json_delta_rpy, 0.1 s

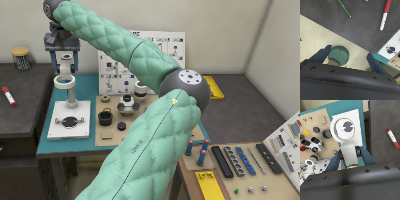R 877 -66 228, 0 -1 -100, -24 97 0, 60. L 671 239 254, 0 0 -100, 50 -87 0, 110. Camera 117 -381 680, 81 0 -59, 7 -99 10

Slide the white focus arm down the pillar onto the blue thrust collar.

{"right": {"position": {"x": -0.1, "y": 0.3, "z": -0.6}, "grip": 0.45}}
